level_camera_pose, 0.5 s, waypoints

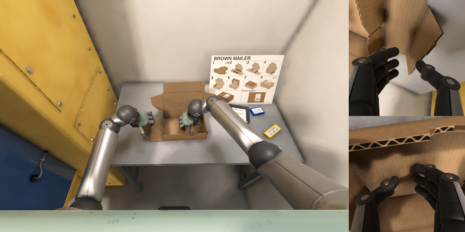R 78 771 489, -9 97 22, -100 -9 -3, 25, tips 0 -22 145, 23 19 146, 0 21 146, -23 21 147. L -152 703 465, 14 89 43, -92 28 -26, 29, tips 0 25 144, 23 -22 147, 0 -22 147, -23 -22 147. Base. Head 0 54. Camera 1645, 0 81 58, 100 0 0
R520693372491597522400491497025t500500500i500500500m500500500r500500500 L462676366514589543408528474029t500500500i500500500m500500500r500500500 B500500500 E500500

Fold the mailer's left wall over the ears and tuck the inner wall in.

R520697372492597523400493497026i500524505 L467675367518589542408530474025t500498500 B500500499 E499500
